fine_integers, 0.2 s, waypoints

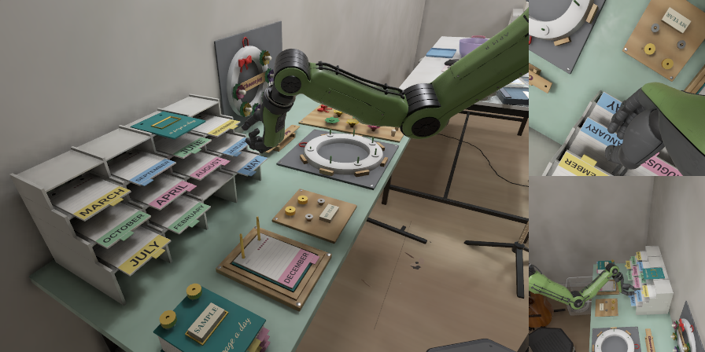R 608 -452 172, 63 -67 -38, -31 23 -92, 16, tips 14 31 124, 24 62 125, 6 62 125, -10 40 66. Base. Camera 665 302 518, -10 -84 -53, -99 15 -5
60772,-45160,17188,-9357,21457,-14734,1599,1449,3129,12384,2367,6210,12518,605,6246,12497,-1031,4046,6599,0,0,0

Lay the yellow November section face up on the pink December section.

63912,-47881,17078,-9422,21267,-14722,1587,1452,3168,12358,2365,6217,12518,604,6262,12504,-1032,4045,6576,1,0,-2
